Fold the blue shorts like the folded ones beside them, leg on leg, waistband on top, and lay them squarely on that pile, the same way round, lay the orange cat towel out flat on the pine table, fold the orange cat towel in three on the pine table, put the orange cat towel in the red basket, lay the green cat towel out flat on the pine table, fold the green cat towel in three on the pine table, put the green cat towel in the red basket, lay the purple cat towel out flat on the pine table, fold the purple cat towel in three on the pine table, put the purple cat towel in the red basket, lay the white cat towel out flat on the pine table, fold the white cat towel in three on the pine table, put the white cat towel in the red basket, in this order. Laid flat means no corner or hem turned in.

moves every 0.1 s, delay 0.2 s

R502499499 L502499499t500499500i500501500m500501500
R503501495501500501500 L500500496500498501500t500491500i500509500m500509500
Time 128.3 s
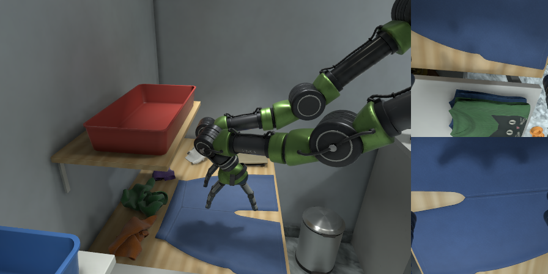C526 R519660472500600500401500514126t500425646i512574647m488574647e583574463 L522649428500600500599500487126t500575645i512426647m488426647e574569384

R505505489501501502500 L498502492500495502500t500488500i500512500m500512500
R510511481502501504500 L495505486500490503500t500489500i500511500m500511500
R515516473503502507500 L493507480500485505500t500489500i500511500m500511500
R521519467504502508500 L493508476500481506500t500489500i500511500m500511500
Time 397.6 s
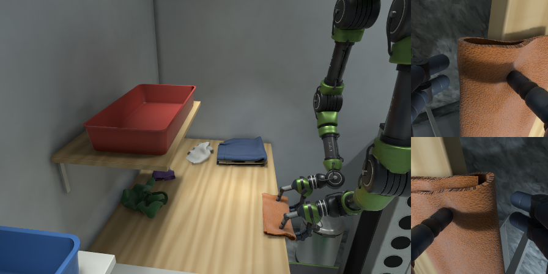C526 R590706500444582508580556480057t500464645i512538646m488538647e635601544 L584706457444582507418443511058t500537646i512462646m488462647e617602400

R500503500501500505500 L500502501500500505500t500501500
R500502499 L500501501500500502500
hold
Rt500500501
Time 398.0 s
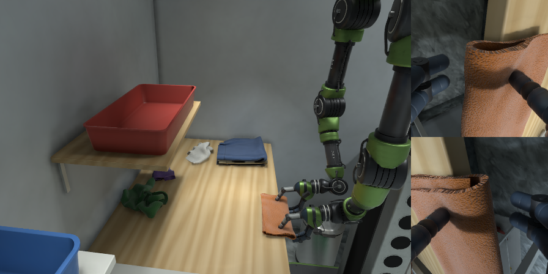C526 R589707500434575509572566481060t500461645i512538646m488538647e634603534 L583707458434575509426433510060t500539646i512462646m488462647e619603410

L500501500
hold
hold
R498498500t500505500i500495500m500495500 L498499500t500495500i500505500m500505500
R497496501 L497496501
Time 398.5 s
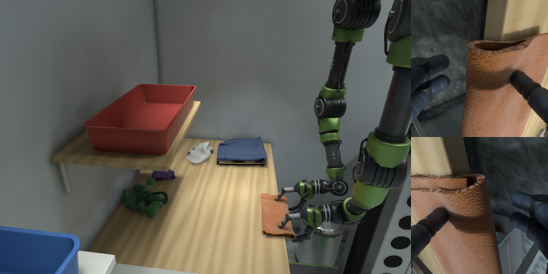C526 R589707500434574509572567481061t500460646i512538646m488538647e634603533 L583707458434574509426433510061t500540646i512462646m488462647e619603411

R496495501m500495500 L496495501t500495500i500505500m500505500
R496495501t500505499i500495500m500495500 L496494501t500495500i500505500m500505500
R495495501t500505500i500495500m500495500 L495495500t500495500i500505500m500506500
R496495500t500505500m500495500 L496495500t500495500i500505500
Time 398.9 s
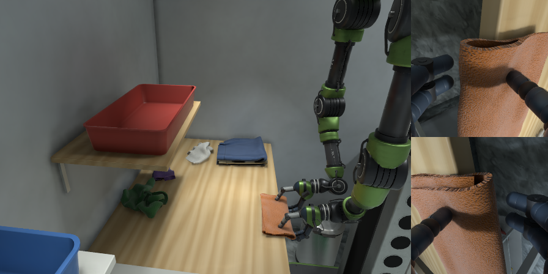C526 R588706500434575509572566481051t500465646i512534646m488533647e634603536 L582706458434574509426433510050t500535646i512467647m488467647e618603408

R496495500t500505500i500495500m500495500 L496495500t500494500i500505500m500506500
R497495500t500505500i500495500m500495500 L497495500t500494500i500505500m500506500
R498495501t500505500m500495500 L498495500t500494500i500505500m500506500
R499495500t500505500i500496500m500495500 L499495500t500494500i500505500m500506500
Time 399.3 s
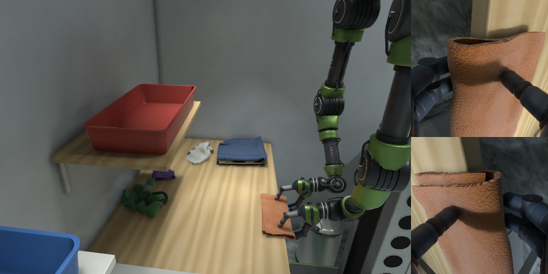C526 R587704500434575509572566481040t500471645i512528646m488527647e634602539 L581704458434575509426433510038t500528646i512473647m488474647e618603405

R500495500t500505500i500496500m500495500 L500495500t500494500i500505500m500506500
R501495499t500505500i500496500m500495500 L501496500t500494500i500505500m500506500
R501496500t500505500i500496500m500495500 L501496499t500494500i500505500m500506500
R501496500t500505500i500496500m500495500 L501496500t500494500i500505500m500506500
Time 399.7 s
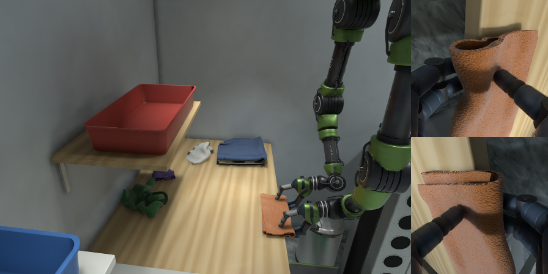C526 R587703500434575509572566481029t500477645i512523646m488522647e634602541 L580703458434575509426433510025t500521646i512479647m488480647e617603404

R501497500t500505500i500496500m500495500 L501496500t500494499i500505500m500506499
R501497500t500505500i500496500m500495500 Lt500494499i500505500m500507499
Rt500505500i500496500m500495500 Lt500494500i500505500m500506500
Rt500505500i500496500m500494500 Li500505500m500506500
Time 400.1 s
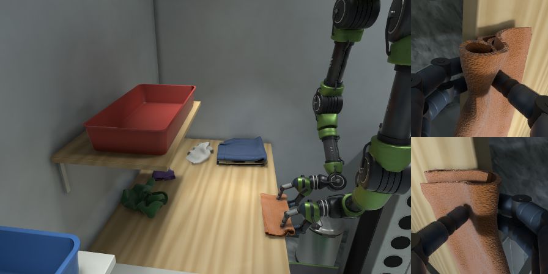C526 R587702500434575509572566481019t500482646i512519646m488517647e634602542 L581701458434574509426433510014t500516646i512484647m488486647e617603402

Rt500505500i500495500m500494500 Lt500494500i500506500m500506500
Rt500506499i500495500m500494499 Lt500499499i500506500m500508499
Rt500507499i500495500m500493499 Li500507499m500509498
Rt500502499i500494500m500492499 Li500508498m500505498
Ri500494499 Li500508499
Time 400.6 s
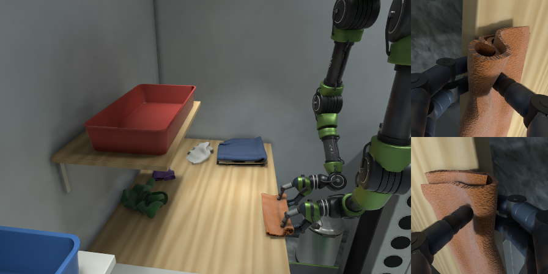C526 R587701500434575509572566481011t500486646i512515647m488513648e634602542 L581701458434574509426433510010t500516647i512487648m488489648e617603402

Ri500493499m500497499 Li500508499
Ri500493499
Rt500503499i500493499 Li500509499
Ri500493499 Lt500484493i500512494m500512495
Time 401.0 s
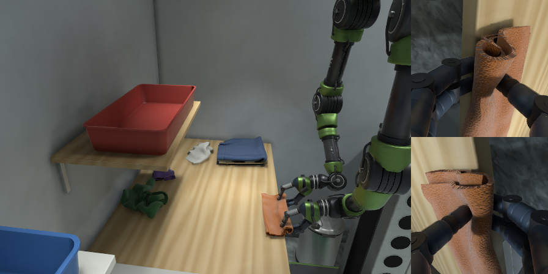C526 R587701500434575509572566481010t500484647i512512647m488510648e634602542 L581701458434574509426433510010t500517647i512491648m488490648e617603402

Ri500492499 Lt500472486i500521488m500521489
Ri500492499 Lt500464478i500527482m500528484
Ri500496498m500496498 Lt500465479i500527484m500527485
Rt500517492i500487493m500486494 Lt500466480m500526486
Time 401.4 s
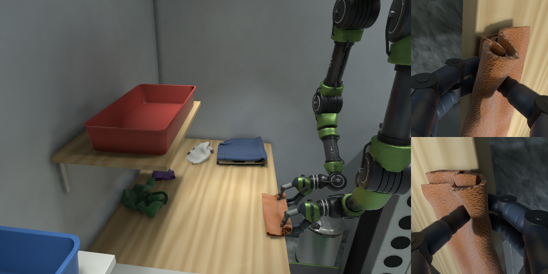C526 R587701500434575509572566481009t500483647i512508648m488511648e634602542 L581701458434574509426433510005t500515645i512494647m488493646e617603402

Rt500529485i500478488m500477489
Rt500535479i500473484m500472485
hold
Rm500475486
hold
R500496500 L500496499
R498488500500500499500 L499488499500500499500
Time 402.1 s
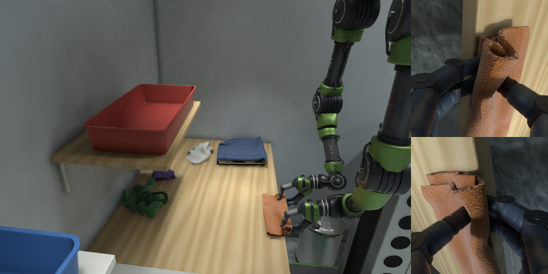C526 R587701500434575509572566481004t500486645i512507647m488507646e634602542 L581701458434574509426433510005t500515645i512494647m488493646e617603402

R495476501 L496476500500500498500
R490463502500500498500 L490463501500500497500
R484454503500500497500 L484454502500500497500
R477450504500500497500 L477450503500500497500
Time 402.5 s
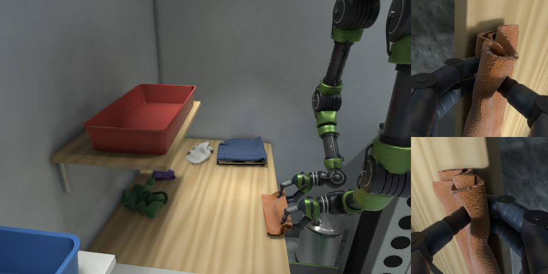C526 R586696500435575509573565481004t500486645i512506647m488507646e635601546 L580696458435576509425435510005t500515645i512494647m488493646e616602398

R473450505500500497500 L473450504500500497500
R470451506500500498500 L470451504500500498500
R470451506499500498500 L469452504500501498500
R470451506499500498500 L469452504500501498500
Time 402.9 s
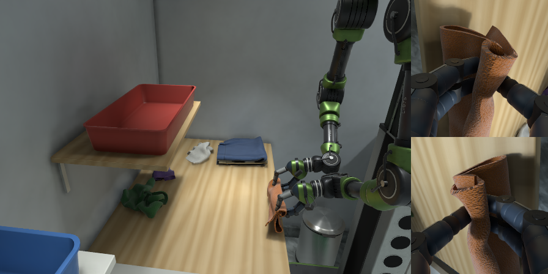C526 R578680501439579509577561480004t500486645i512507647m488507646e644596558 L572680460439579508422439510005t500515645i512494647m488493646e619598384

R470451506 L469451505
R469451506500500499500 L469451505500500499500
R469452507 L469452505500500499500
R469452507500500499500 L470452505500500499500
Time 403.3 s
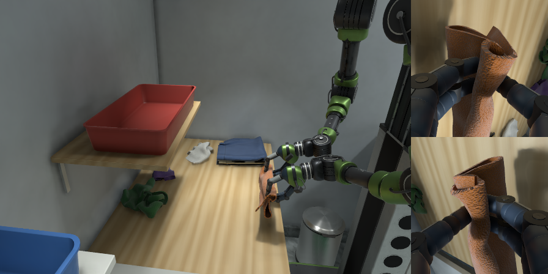C526 R568664503442581508578559480004t500486645i512507647m488507646e659593559 L562664461442581509420441511005t500515645i512494647m488493646e630596378

R469452507 L470452505500500499500
R469452506500500499500 L469452505500499499500
R470452506500500499500 L469453505500499499500
R470452506500500499500 L469453506499500499500
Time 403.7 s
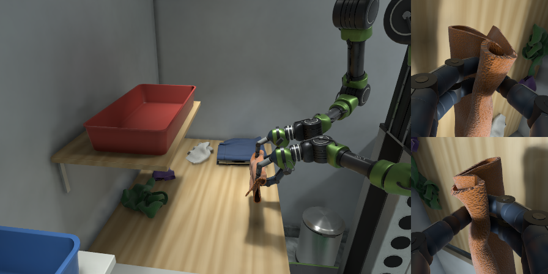C526 R556645505443582508580557480004t500486645i512507647m488507646e668594550 L550645463443582509419443511005t500515645i512494647m488493646e638596383

R470452507500500499500 L470452506499500499500
R470452507500500499500 L470452506
R470452506500500499500 L471452506500500498500
R471451506500500499500 L471451506
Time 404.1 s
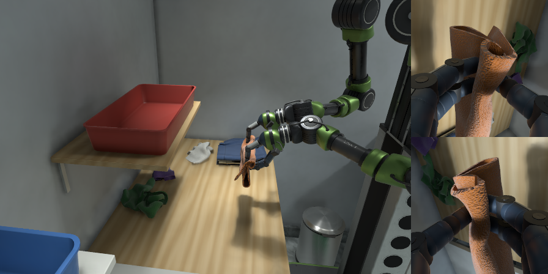C526 R547631507444583508580556480003t500486645i512507647m488507646e667596543 L541631465444583508418444511005t500515645i512494647m488493646e639598389

R472451506500500499500 L472451506
R474450506t500532481 L474450506
R475450506500500499500 L475450506
R477449505 L477449505500499499500
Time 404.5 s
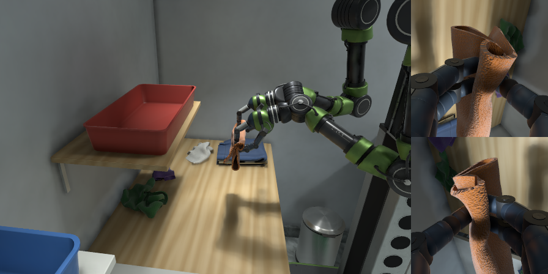C526 R537614509445583508581555480003t500486645i512507647m488507646e660600534 L531614467446583508417445511005t500515645i512494647m488493646e634601400

R477449505 L477449506
R478448506 L478448506
R478448506 L478448506
R477449506 L478448506
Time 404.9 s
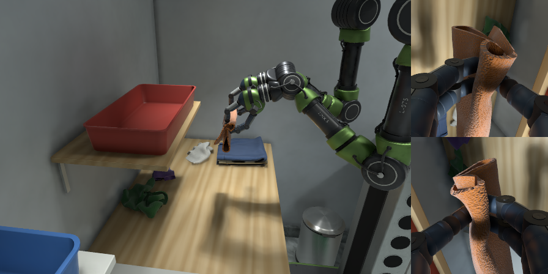C526 R527594511446583508581555480003t500486645i512507647m488507646e642603526 L521595469446584508417445511005t500515645i512494647m488493647e620603414

R476449506 L477449507
R474450507 L475450507
R472451507500500499500 L472451507
R468454507 L468453508
